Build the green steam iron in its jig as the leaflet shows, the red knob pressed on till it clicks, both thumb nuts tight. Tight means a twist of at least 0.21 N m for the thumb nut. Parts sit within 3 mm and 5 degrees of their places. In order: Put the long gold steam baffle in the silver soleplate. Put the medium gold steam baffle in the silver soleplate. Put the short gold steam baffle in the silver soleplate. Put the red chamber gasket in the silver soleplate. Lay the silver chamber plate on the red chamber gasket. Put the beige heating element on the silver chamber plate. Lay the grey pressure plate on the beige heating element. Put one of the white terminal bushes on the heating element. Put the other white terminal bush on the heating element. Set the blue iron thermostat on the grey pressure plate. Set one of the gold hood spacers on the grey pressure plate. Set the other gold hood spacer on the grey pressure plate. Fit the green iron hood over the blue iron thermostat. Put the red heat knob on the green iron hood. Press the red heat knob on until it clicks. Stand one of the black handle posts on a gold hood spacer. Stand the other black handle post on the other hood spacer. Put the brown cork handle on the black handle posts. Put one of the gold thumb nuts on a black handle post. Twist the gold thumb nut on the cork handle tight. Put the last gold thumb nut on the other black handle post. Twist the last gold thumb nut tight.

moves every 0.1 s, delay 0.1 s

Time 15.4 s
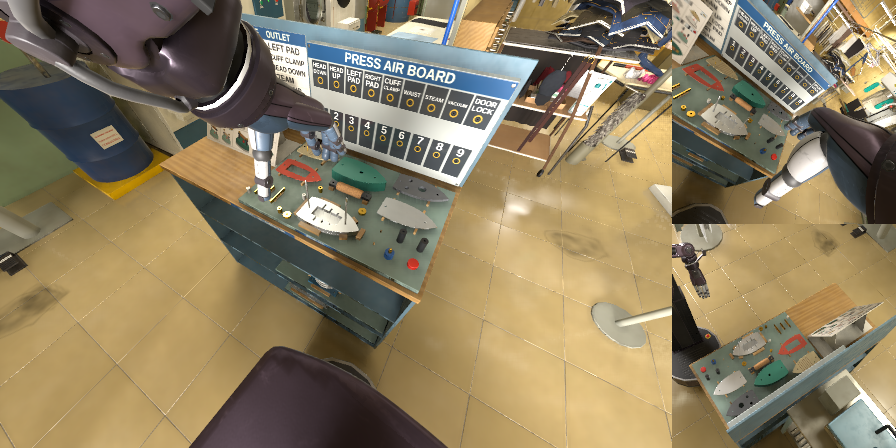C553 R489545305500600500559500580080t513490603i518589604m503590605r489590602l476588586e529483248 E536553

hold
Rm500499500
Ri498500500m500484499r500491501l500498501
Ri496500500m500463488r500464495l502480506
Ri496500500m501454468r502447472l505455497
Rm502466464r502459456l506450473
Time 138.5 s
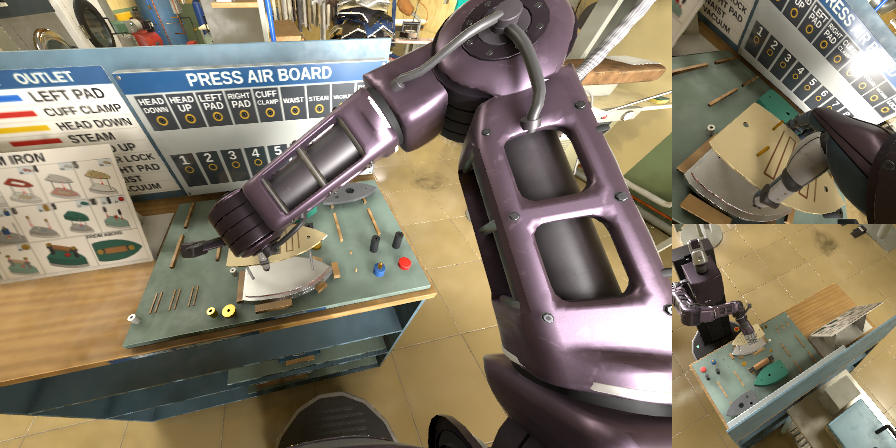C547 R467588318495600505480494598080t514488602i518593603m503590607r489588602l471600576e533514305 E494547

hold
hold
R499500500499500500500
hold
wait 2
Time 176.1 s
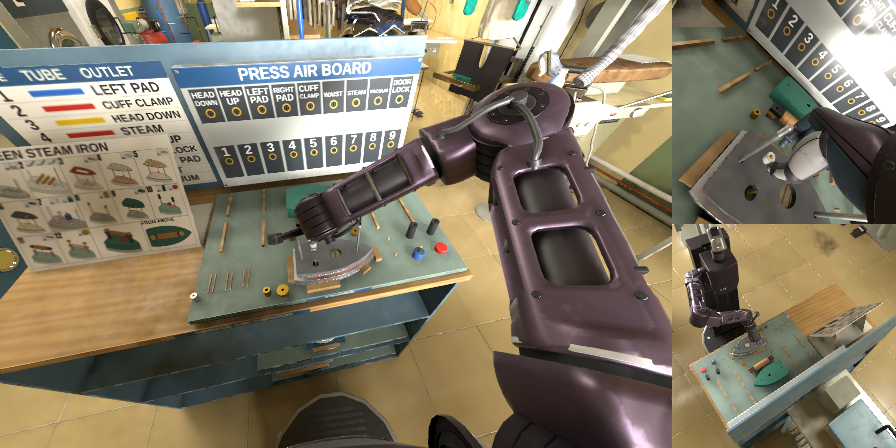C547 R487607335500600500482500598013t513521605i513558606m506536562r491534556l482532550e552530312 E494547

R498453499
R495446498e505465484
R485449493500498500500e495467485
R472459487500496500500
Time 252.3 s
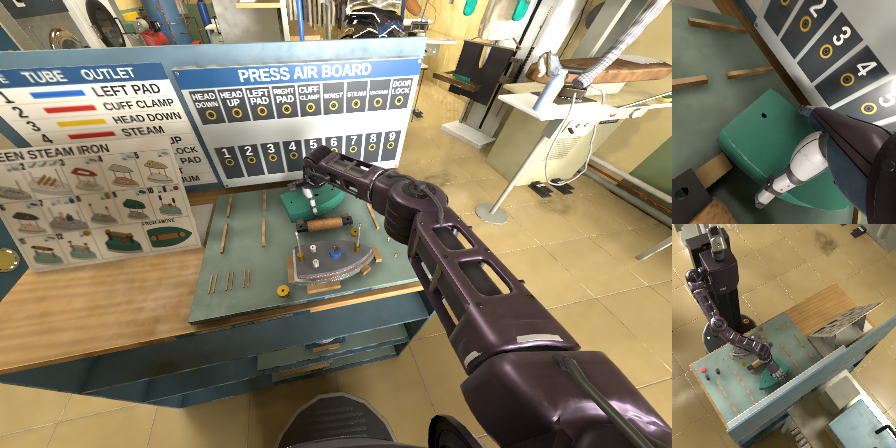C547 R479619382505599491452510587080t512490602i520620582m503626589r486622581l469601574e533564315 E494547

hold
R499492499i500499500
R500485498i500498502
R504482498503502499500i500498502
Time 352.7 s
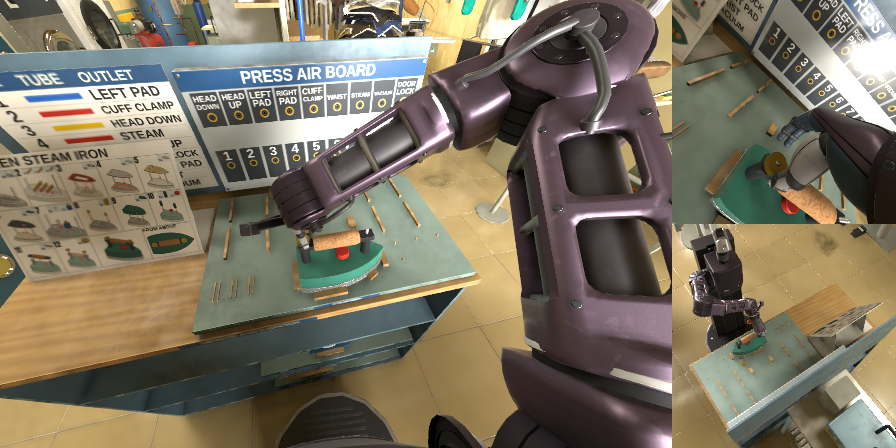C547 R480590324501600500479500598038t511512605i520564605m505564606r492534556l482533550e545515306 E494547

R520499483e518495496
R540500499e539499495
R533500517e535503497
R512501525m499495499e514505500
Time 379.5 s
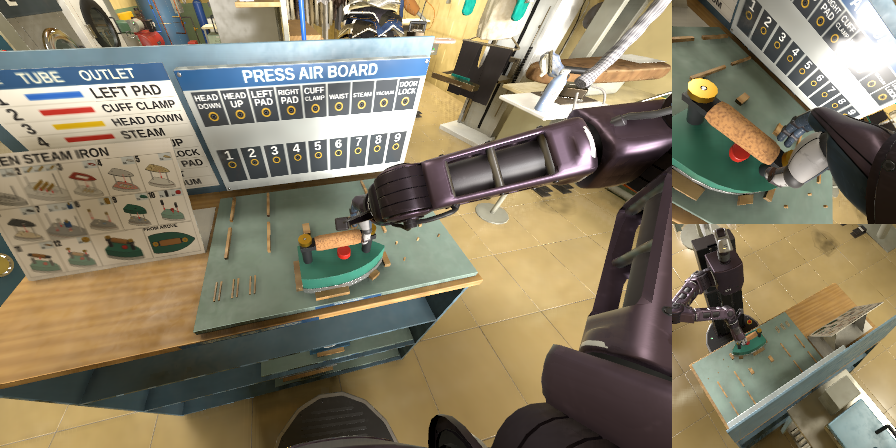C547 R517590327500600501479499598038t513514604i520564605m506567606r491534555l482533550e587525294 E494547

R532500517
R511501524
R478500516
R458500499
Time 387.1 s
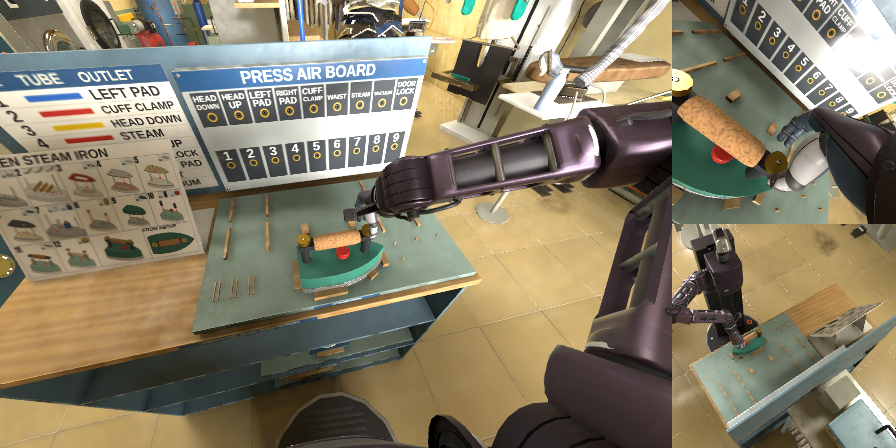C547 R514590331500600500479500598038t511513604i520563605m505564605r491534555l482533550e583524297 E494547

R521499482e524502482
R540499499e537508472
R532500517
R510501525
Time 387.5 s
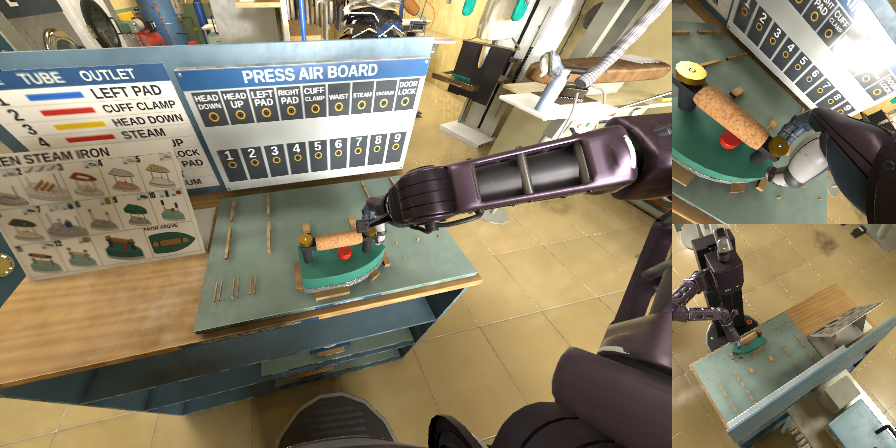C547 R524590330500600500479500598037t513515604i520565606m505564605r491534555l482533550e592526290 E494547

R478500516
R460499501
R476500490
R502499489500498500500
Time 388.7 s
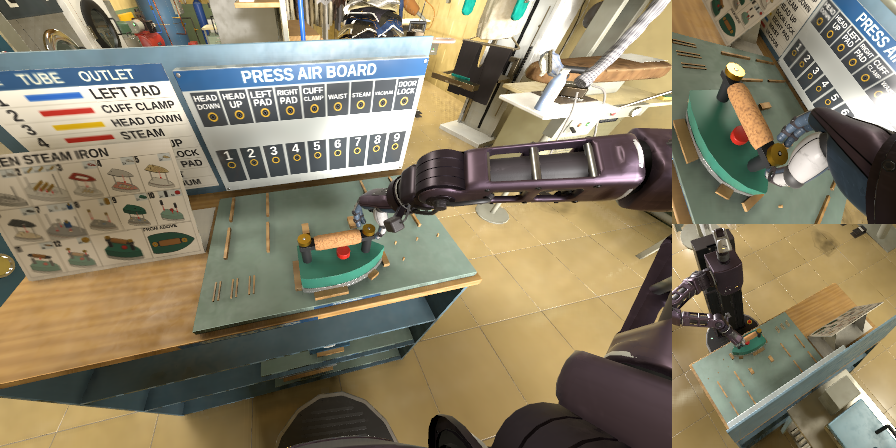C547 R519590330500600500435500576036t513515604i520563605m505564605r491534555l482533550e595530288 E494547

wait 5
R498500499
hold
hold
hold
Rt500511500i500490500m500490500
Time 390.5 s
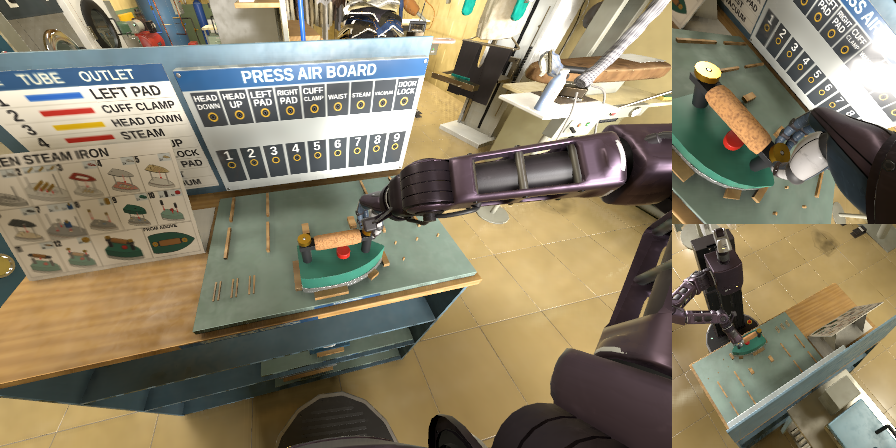C547 R519591330500600500474500597018t509524603i520555605m504556604r491534552l483533547e589528294 E494547

R498499499500539500500t508520493i498489497r500500498l500500498e463475516
R498500499500539499500t508523491i498488496m500489496r500500498l500500498e455465513
R498500499500539499500t509526489i497486495m500487494r500500498l500500498e449462509
R499500499500539499500t510527488r500501498e446461504
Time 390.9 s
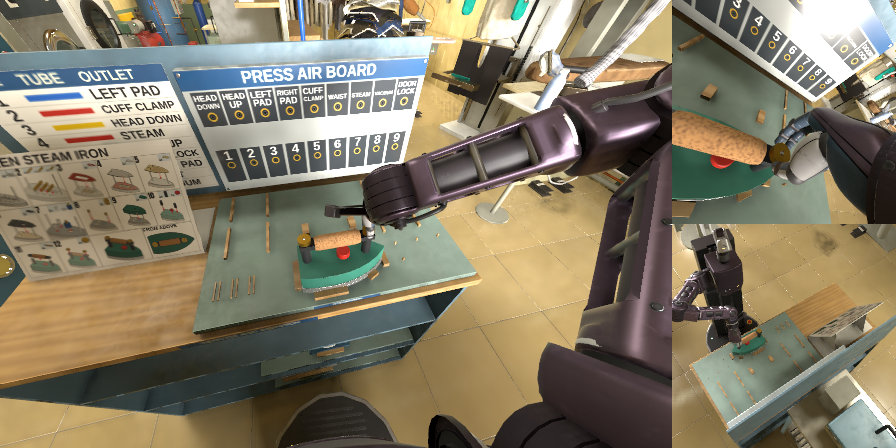C547 R518591330500600500525500597018t508525603i520555605m505556605r492534550l482533545e573517299 E494547

R499499499500539500500m500486494r500501498l500501498e445464499
R499499499500540500500e444468495
R499499499500538500500e447475493
R499499498500526500500t512526488r500501499l500501499
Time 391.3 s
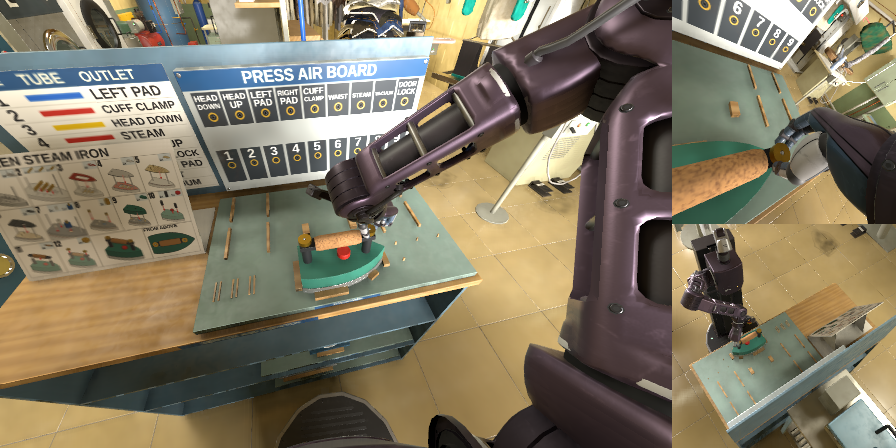C547 R519591330500600500570500572018t507525603i520555605m506556604r492535548l482534543e552504298 E494547

hold
R499499498t514525489
hold
hold
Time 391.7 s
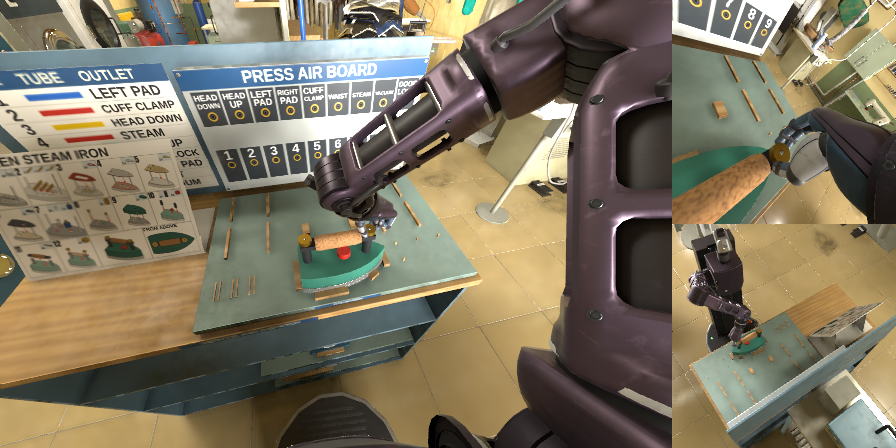C547 R519591330500600500576500565018t508525603i520555605m506556605r492536547l482535542e549503297 E494547

hold
Rt511520493i498489496m499490496
R498500499t504507499i499496499m500496499
Rt500499500i500501500m500501500
Rt500497500i500503500m500503500
Rt501495500i500505500m500505500
R499500499t503492500i500506500m500506500r500500501l500499503
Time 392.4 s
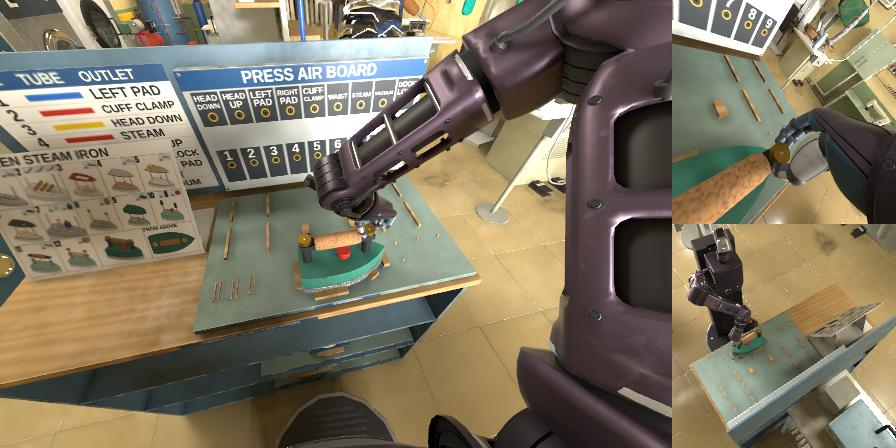C547 R518591330500600500576500565024t508522603i520558605m506559605r492536547l482535542e549503297 E494547

Rt503494501r500499505
R500500499t504497501i500502500m500501500l501498505
Rr500499502l500499502
Rt504500501r500500502l500500501
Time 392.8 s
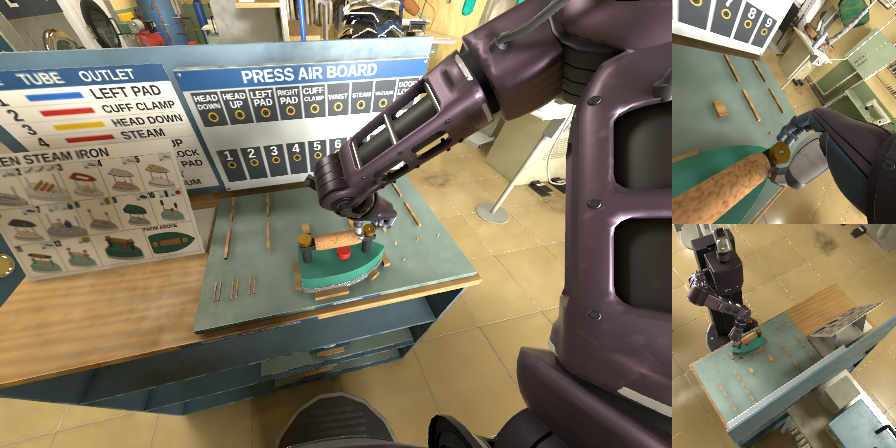C547 R519591330500600500576500565035t510516604i520563605m506564605r492535552l482533547e549503298 E494547

R498499500l500500501
Rt504500500r500500502
Rt504500500r500500502l500500501
Rt505500500l500500501
Rl500500501
Rr500499501l501500501
R499499500500493500500t505501500l501500501
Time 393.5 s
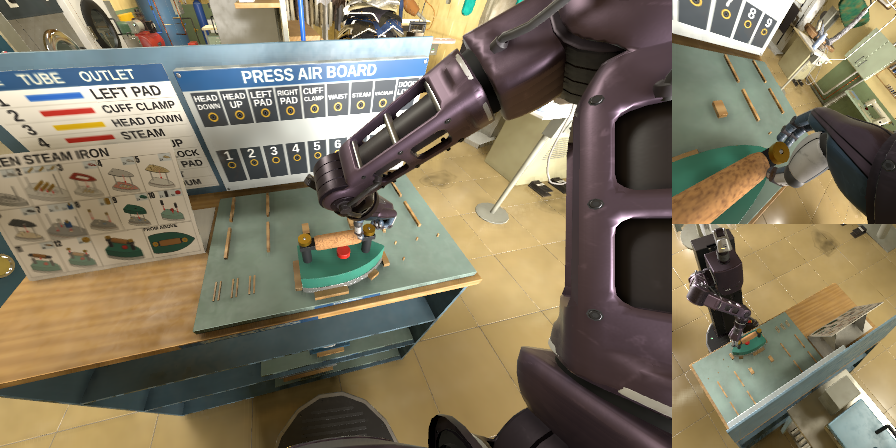C547 R519591330500600500576500565035t511515604i520563605m506563605r492534555l482533549e549503298 E494547

R499498500500480500500t506501500e512495494
R499498500500468500500l500500501
R499498499500463499500e533503494
R500499498500463500500t498500500e547517499
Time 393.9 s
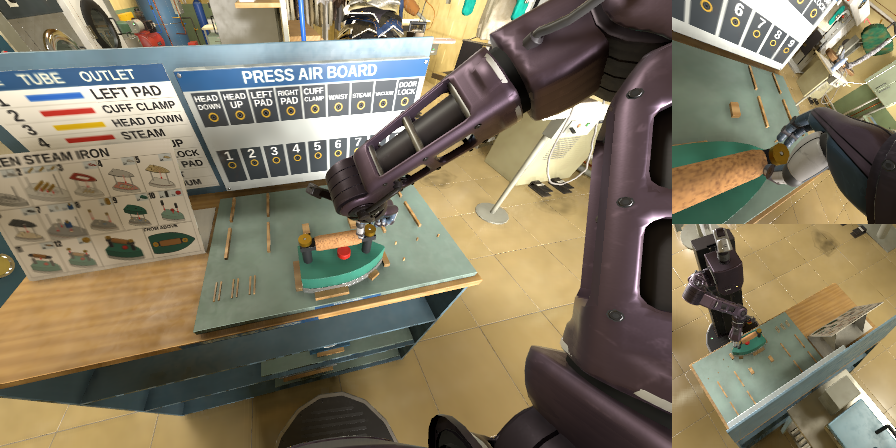C547 R519590330500600500549500587034t517516604i520563605m506563605r492533555l482533550e557503295 E494547

R500501499500463500500t496500500e556530501
R500502500500463500500e558538500
R499502500500463500500e555542497
R499500499501471500500e542534495
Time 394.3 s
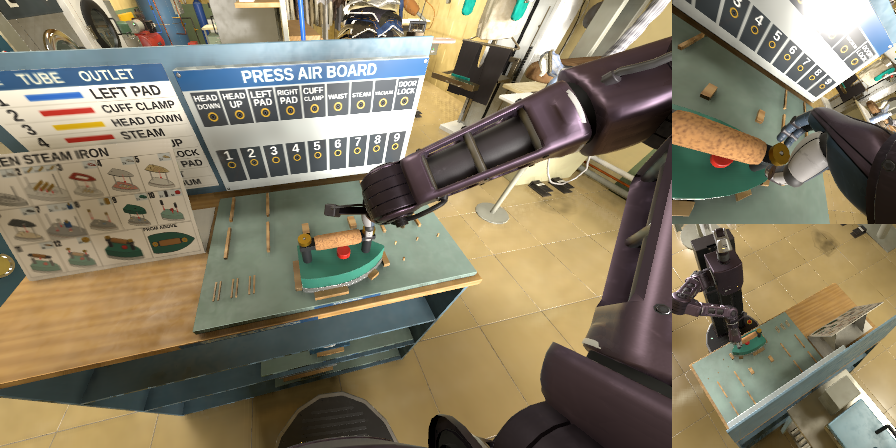C547 R518590330500600499500501600034t513516604i520563605m506563605r492533555l482533550e578516295 E494547

R499500499501484500500
hold
hold
R499500499
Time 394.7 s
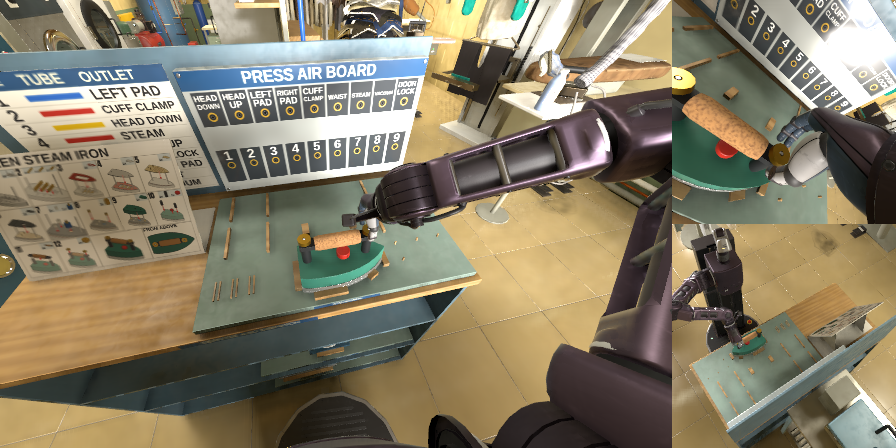C547 R518591330500600500486500599034t513516604i520563605m506563605r492533555l482533550e583520294 E494547

Rt500505500i500495500m500495500
Ri500490500m500490500
Ri500495500m500495500
Rt500504500i500495500
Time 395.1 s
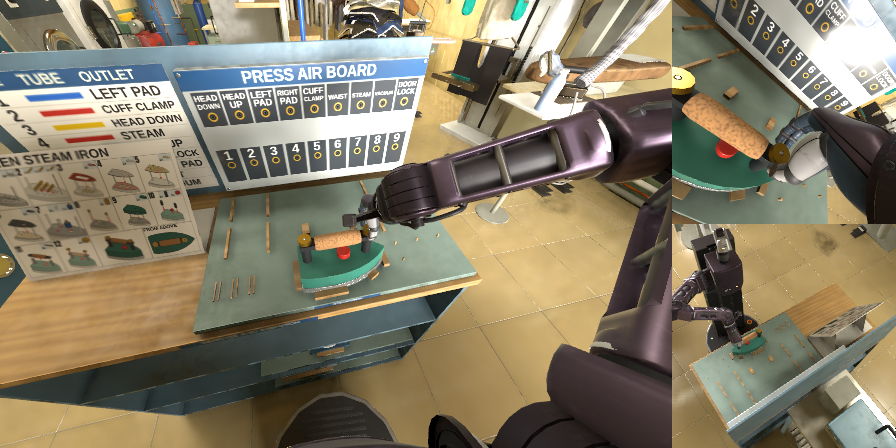C547 R519591330500600500486500599024t513520604i520556605m506557605r492533555l482533550e583520294 E494547

Rt500499500i500499500
Rt501511497i499494498m499493498r500500499l500500499
Rt502522492i498488496m499488495r500500497l500500498
Rl501500498
Rt502521493i498488496m500489496r500500497l501500498
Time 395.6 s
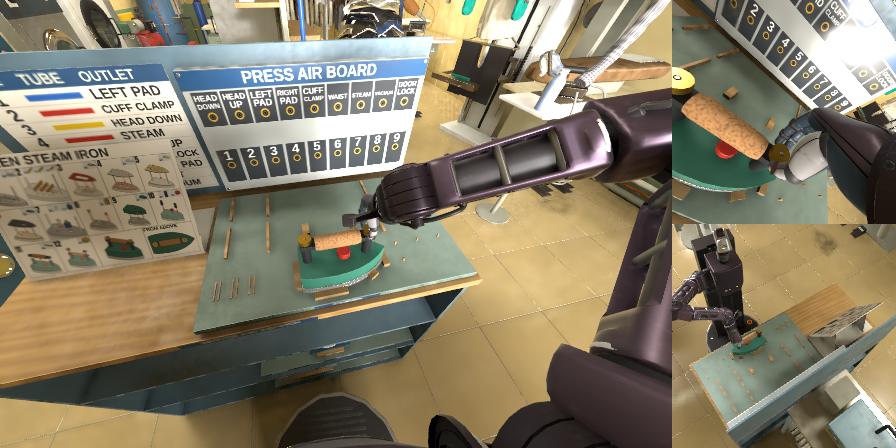C547 R519591330500600500486500599020t513523604i520555605m505556604r492533553l482533548e583520294 E494547

Rl501500498
R499499499500502500500r500500498l500500498
R499499499500514500500r500500498l500500498
R498500499500527500500e476491512
R498500499500535500500r500500498l500500498e462479511
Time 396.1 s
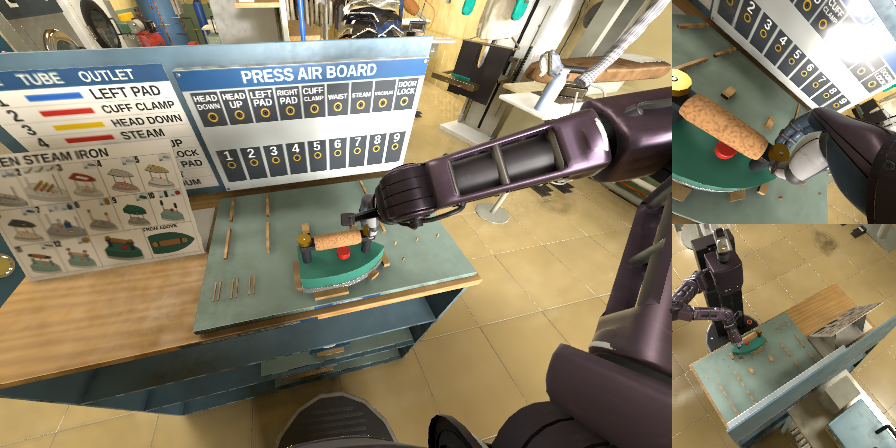C547 R519591330500600500497500600020t511523604i520555605m506556605r492533550l482533546e579519296 E494547

R498499498500537500500t506524491i498488496m499487495r500501498e452469507
R499499498500538500500t509527490i498487496m499485494l500501499e446465501
R501499498500538499500t509528488i498487495m498482492l500501499e446469498
R502499498500538499500r499501499e449476496
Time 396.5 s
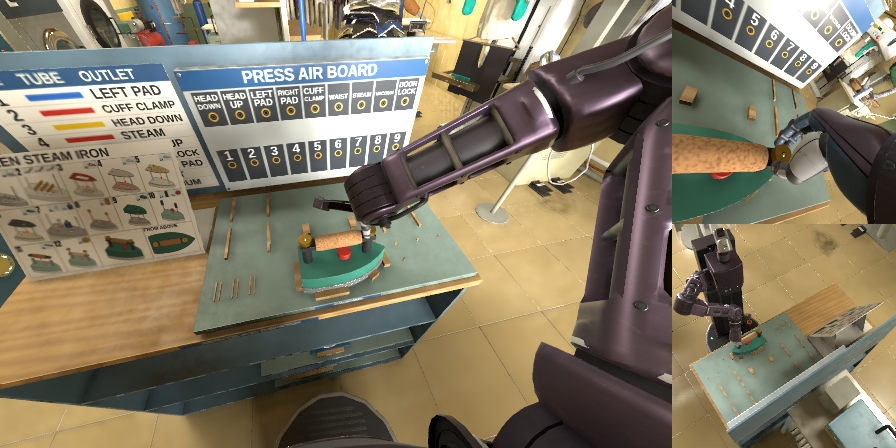C547 R518591330500600500545500589017t509525603i520551604m507557605r492534548l482534544e560507297 E494547

R502499497500536500500t510526489i497490496l500501499e457484498
R501499496500525500500t510525490i497491497m499482492
Rt511523491i497492497m499484493r500501499
Rt512521492i498492497m499486494
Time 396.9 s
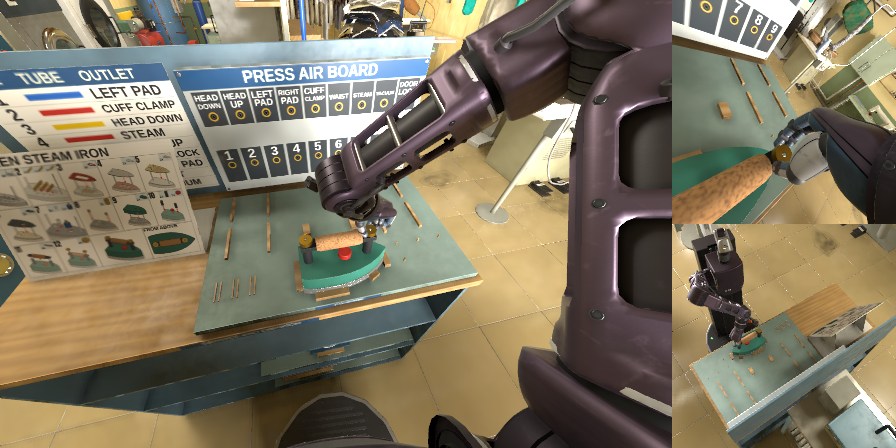C547 R519591330500600501576499565017t508525603i520551604m506558606r491535547l482535543e549503297 E494547

Rt513519493i498492497
Rt513518494i498493498m499485494r500501500
R501500496t507509498i499496499m499492497
Rt499500500i500499500m500499500r500499500
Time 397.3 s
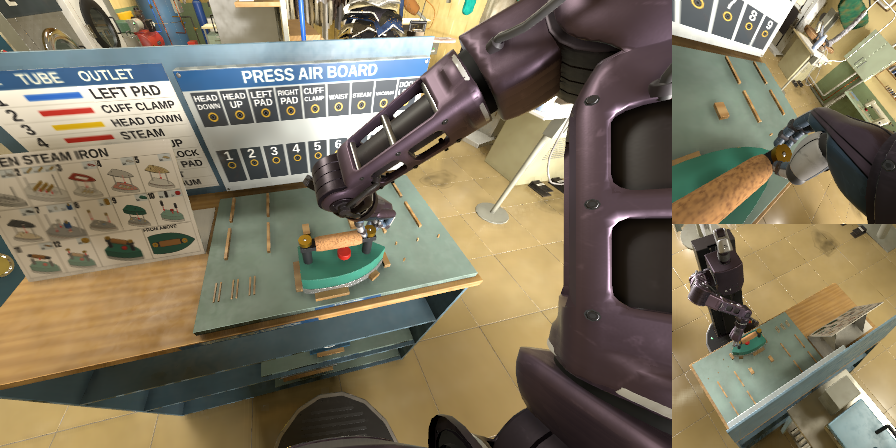C547 R518591330500600501576499565017t508525603i521552605m506558606r492536547l482535543e549503297 E494547

Rt499498500i500502500m500502500r500499500
R501501497t499496500i499504500m500504500
Rt501492500i500507499m500506499r500500501l500500501
Rt503493501i499508500r500499505l501498502
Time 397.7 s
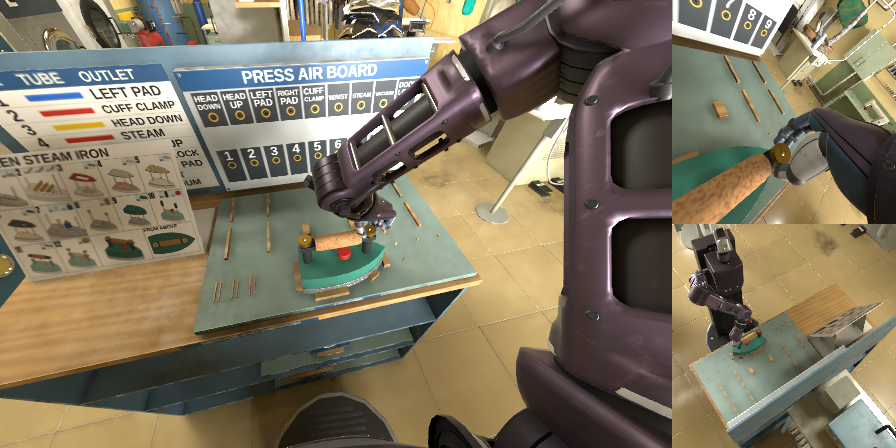C547 R519591330500600500577499564025t507522603i521557605m506562606r492535547l482535543e549503297 E494547

Rt504496501i499507500m499500500r500500504l500498504
Ri499503500r500499503l500499503
Rt503500500i499500500m500498500r500500502
R498499499l500500501
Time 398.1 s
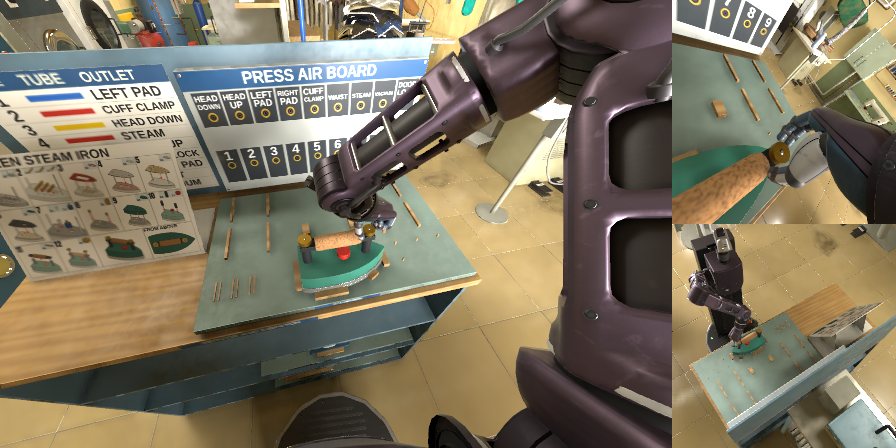C547 R519591330500600500576500564034t510516604i520563605m505563605r492534552l482533547e549504298 E494547

Rt504499501r500500502l500500501
Ri500499500l501500501
Rr500500502l501500501
Rt504500500l500500501
Rl500500501
R499499500500498500500r500500501l500500502
R500498500500484500500t505500500
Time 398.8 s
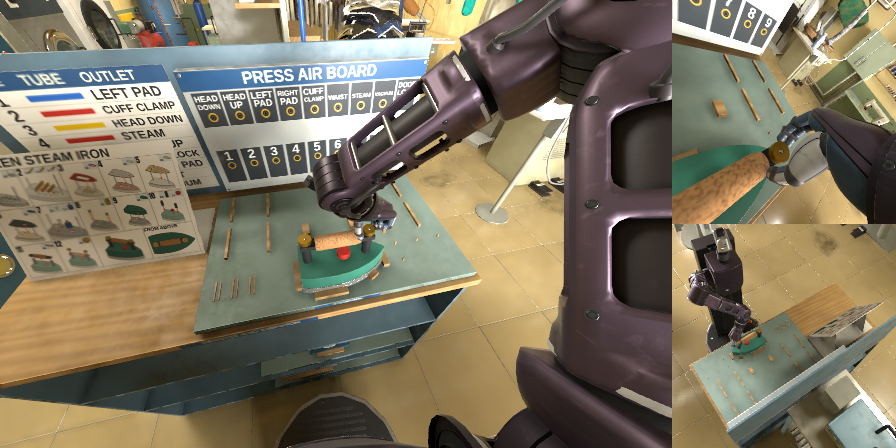C547 R519591330500600500576500565034t511516605i520562605m506563605r492534555l482533549e549503298 E494547

R501497500500468500500
R502499499500459500500e541505493
R501501499500459500500t499501500e548515496
R500502499500473500500t497500500
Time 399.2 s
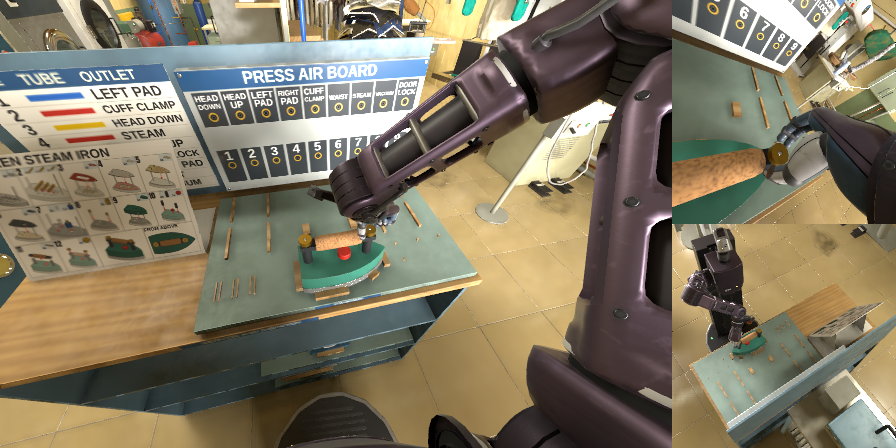C547 R519590330500600500543500590034t516516605i520562605m506563605r492534555l482533550e563505295 E494547

R499501499500488500500t497500500
hold
hold
hold
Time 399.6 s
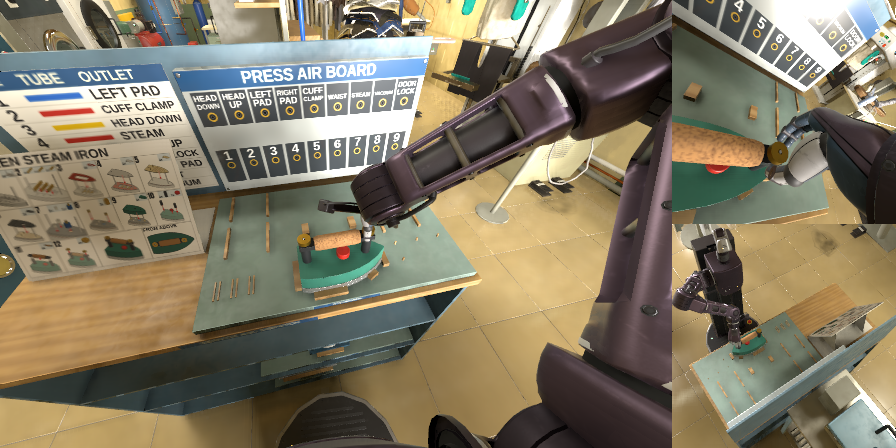C547 R519591330501600500527500596034t513516605i520562605m506563605r492534555l482533550e566507295 E494547

Rt500505500i500491500m500495500
hold
Rt500505500i500496500m500495500
Rt500505500i500501500m500495500
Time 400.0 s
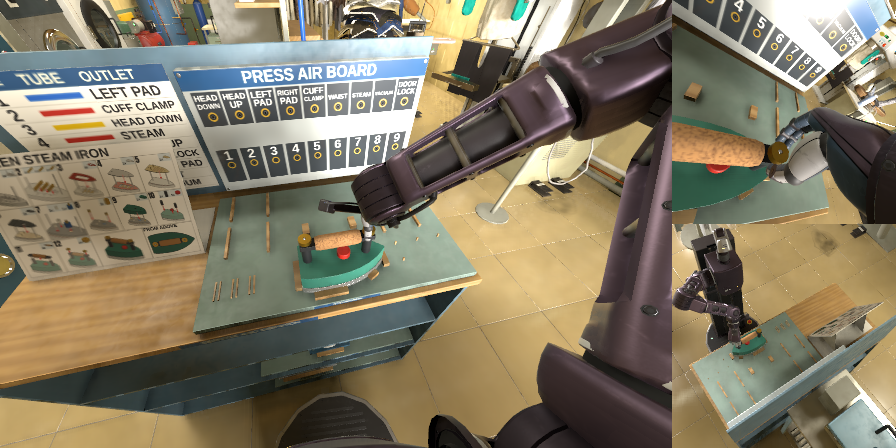C547 R519591330500600500527500596025t513520605i520557606m506559605r492534555l482533550e566507295 E494547

Rt500505500m500495500
Rt500505499i499496499m500498499
Rt501515495i499490498m499493497r500500498l500500498
Rt503524490i498486496m499488494l501500498
Rt503523491r500500497l501500498
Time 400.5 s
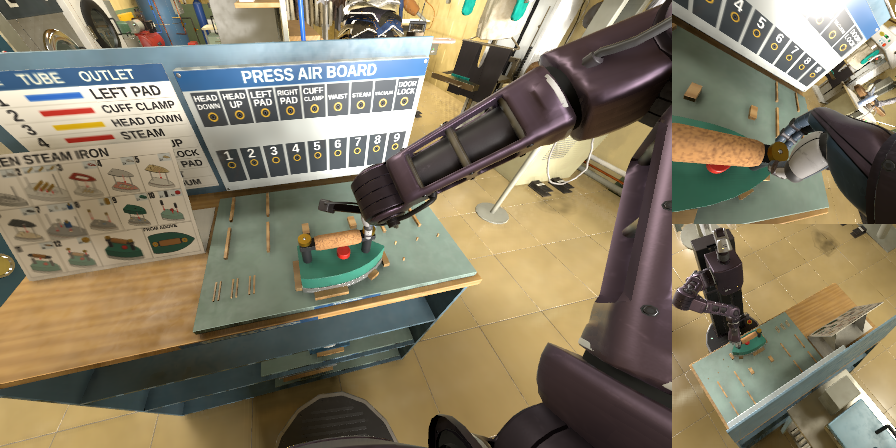C547 R519591330500600500527500596019t512524604i520556605m505555605r492534554l482533548e566507295 E494547

Rt503521492m500489496l501500498
R499499500500506500500i499487496r500500498
R499499499500517500500r500500498l500500498
R498499499500525500500r500500498l500500498
R498499499500529500500
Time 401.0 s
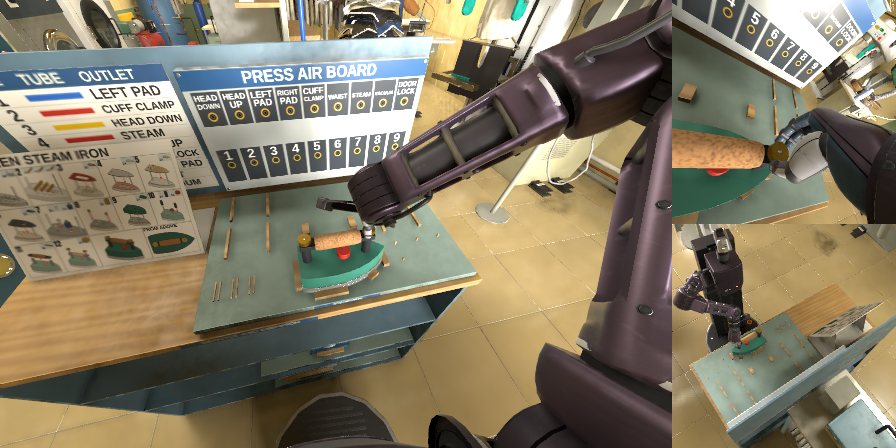C547 R519591330500600500540500592018t511524604i521556605m506555605r492534551l482533546e562506297 E494547

R499499499500529500500t507523492m499488495r500500498l500500498e470492503
R499499498500530499500t509525491i497488496m499487494r500500498e466489500
R499499498501524499500t512526490i497488496m499486494l500501499e472491498
Rt514523491i497489497r500501498l500501499
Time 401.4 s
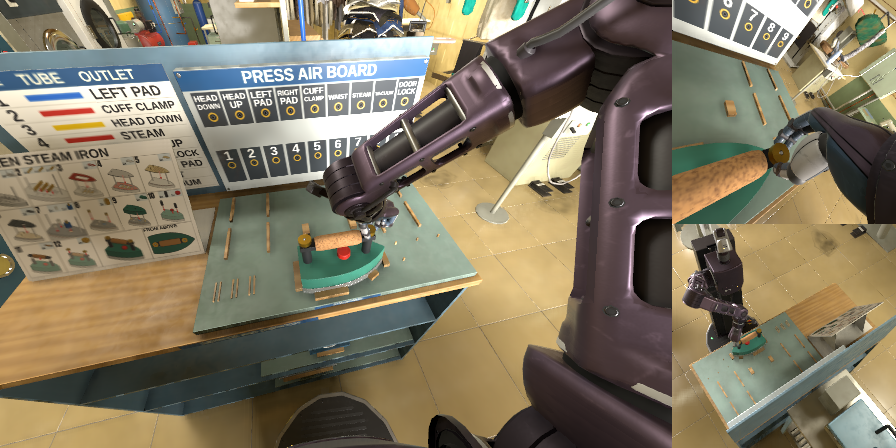C547 R519591330500600500572500570017t504525603i521554605m506557605r492534549l482533544e550504297 E494547

R500499498500504500500t517521493i497490497m498486494
Rt519520493i497491497m498488495l500501499
R500499498t518518494i497492497m498489496r499501499
R500499498500501500500t513513496i498494498m499492497
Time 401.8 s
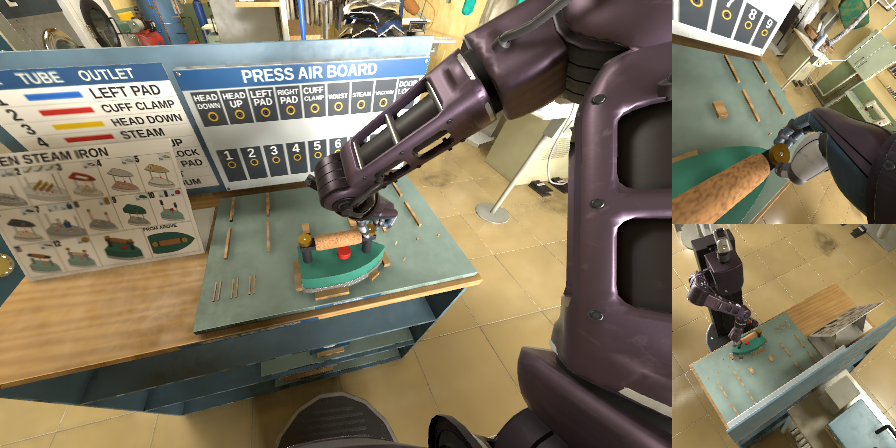C547 R519591330500600500576500565018t505525603i521554605m506556605r492535547l482535543e549503297 E494547

Rt504505499i499498499m500497499r500500501
R499500499t498499500i500500499m501501500r501499501l500499501
Rt498497500i500502500m501504500
Rt499496500i500504500m501505500
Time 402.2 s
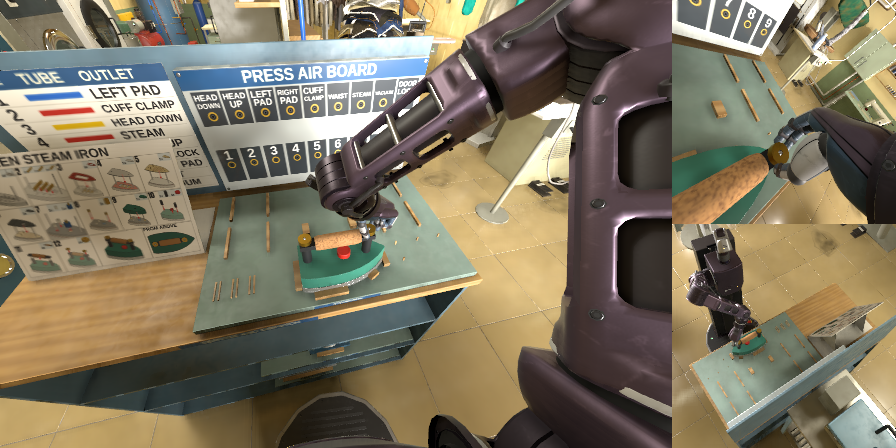C547 R519591330500600500576500565021t504523603i522556605m506557605r492535548l482534543e550503297 E494547

Rt505492501i499507501m500508500r500500502l500500501
Rt507494501i498507500m499503500r499501504l501499504
Rt506497501i499503500r499500504
Rt504499500
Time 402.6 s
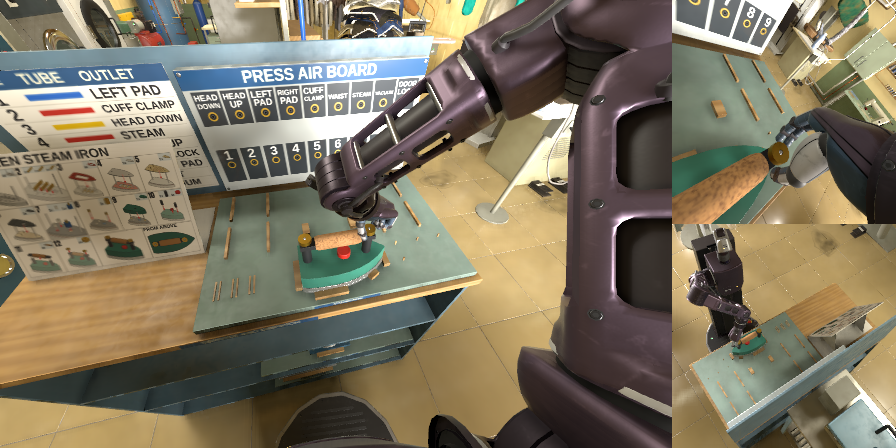C547 R519591330500600500577500564034t509516604i520563605m506564605r492535551l482533546e549503297 E494547

R499499499i500499500r500500502l500500501
Rt502500500l500500501
Rr500500502l500500501
Rl500500501
Rt502500500l500500502
Rr500499501
Rt502501500
R499492499
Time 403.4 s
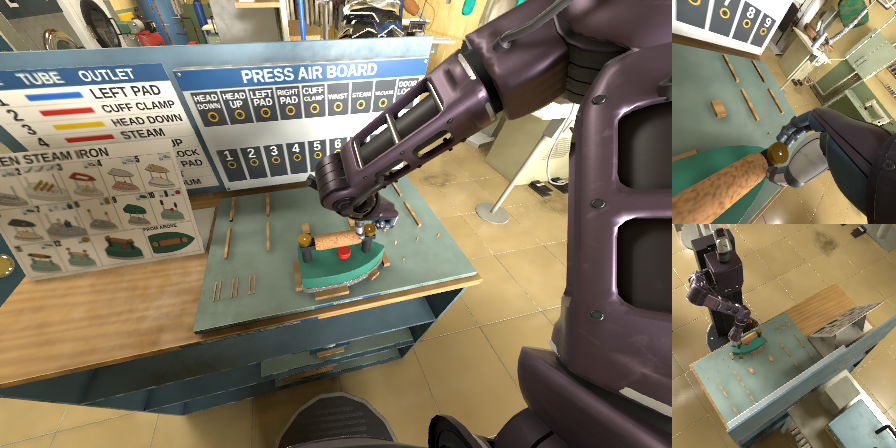C547 R519591330500600500576500564034t512516604i520562605m506563605r492534555l482533550e550503297 E494547

R499480499e502487489
R499472497500496500500e505481482
R499473495500488500500e512482480
R500476493500482500500t499500500e520487481
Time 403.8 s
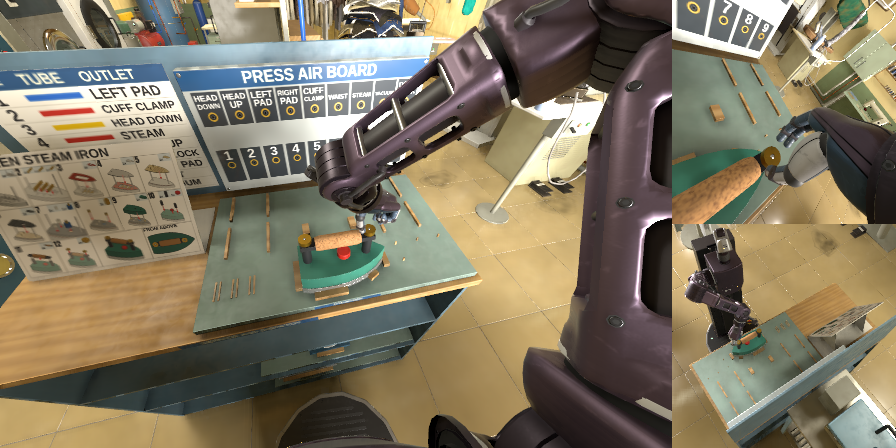C547 R519583329500600500574500567033t513516604i520562605m506563605r492534555l482533550e552498291 E494547

R501477492500479500500e525489481
R501476492500479500500e527491480
R500476492500479500500
R500475493500479500500
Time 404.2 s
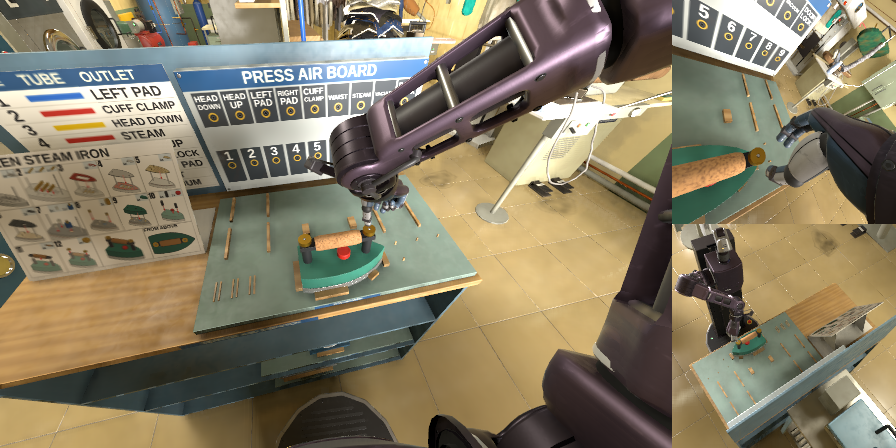C547 R520574327500600500553500585033t512516604i520562605m506563605r492534555l482533550e562494284 E494547

R500475493500479499500
R500478493500482500500
R500482494500485500500e524506490
R500488496500490500500
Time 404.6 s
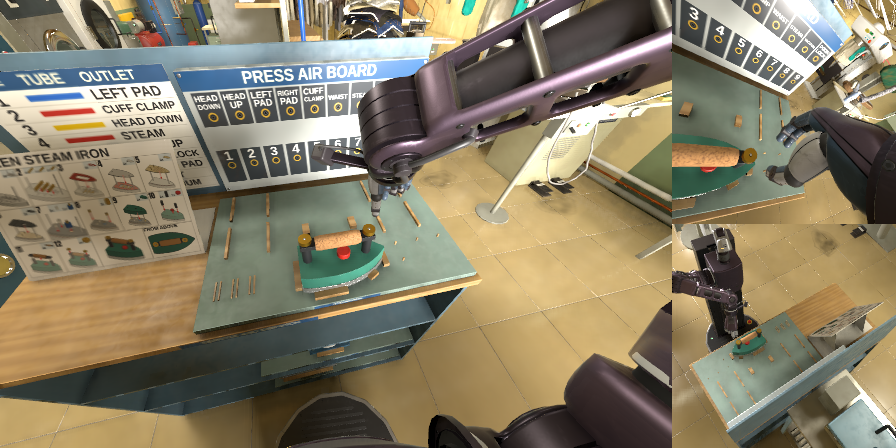C547 R520565324500600500529500596033t512516604i520562605m506563605r492534555l482533550e573495278 E494547

hold
hold
hold
hold
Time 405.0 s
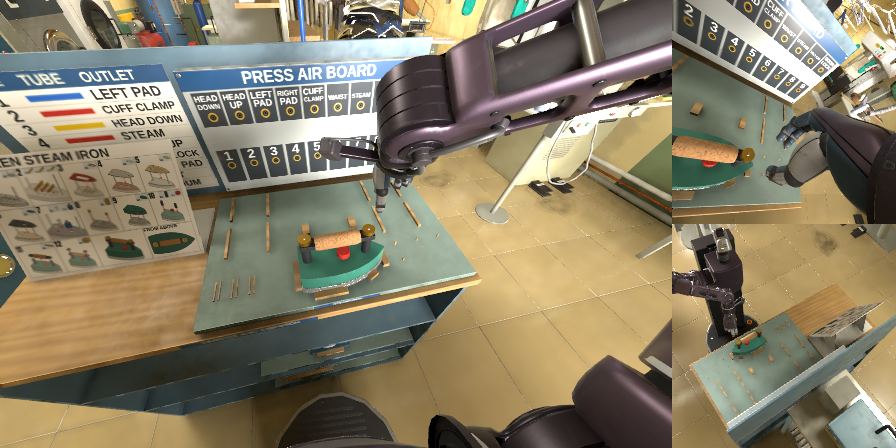C547 R520563324500600500522500597033t512516604i520562605m506563605r492534555l482533550e575495277 E494547

hold
hold
hold
hold
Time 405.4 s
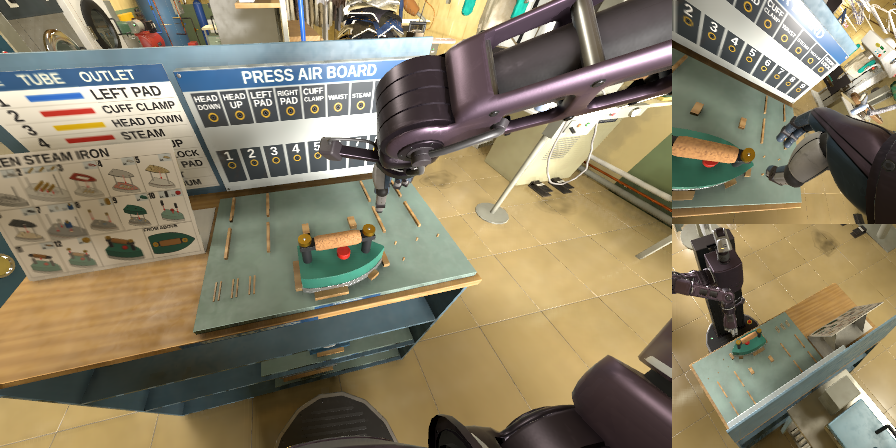C547 R520563324500600500523500597033t512516604i520562605m506563605r492534555l482533550e575495277 E494547

hold
hold
hold
hold
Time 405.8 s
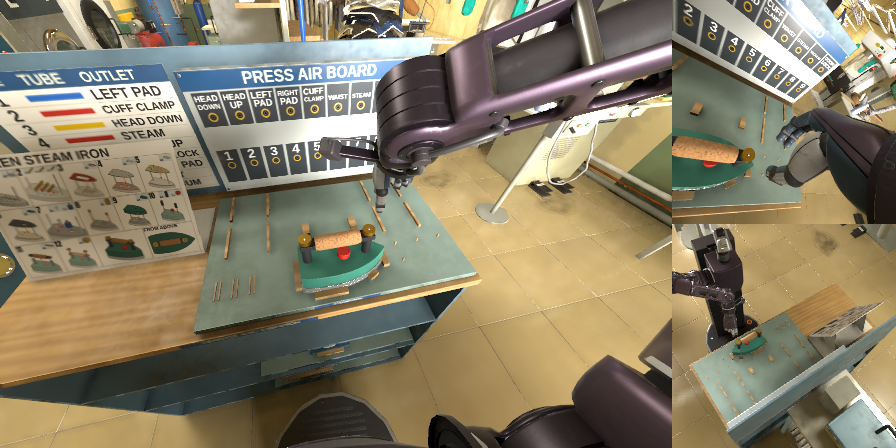C547 R520563324500600500523500597033t512516604i520562605m506563605r492534555l482533550e575495277 E494547

done
